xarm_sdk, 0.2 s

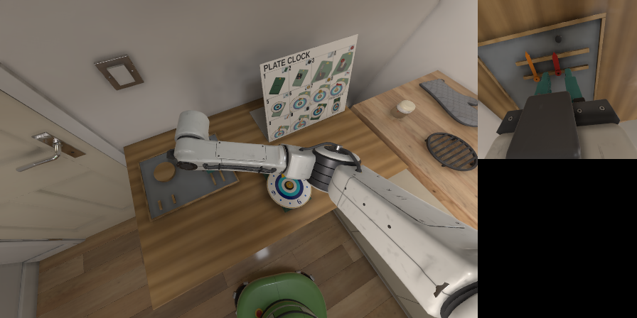R 757 254 50, 0 0 -100, -97 -25 0, 31. Base. Head -10 64. Camera 503 185 597, 43 -8 -90, -17 -98 0
arm.set_servo_cartesian([757.1, 254.1, 49.7, 179.8, -0.2, -75.4])
arm.set_gripper_position(277)
base.move(0.0, 0.0, 0.0)
head.move(-10.0, 64.1)

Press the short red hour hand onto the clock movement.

arm.set_servo_cartesian([754.8, 257.2, 34.8, 179.8, -0.2, -75.1])
base.move(0.1, -0.2, 0.0)
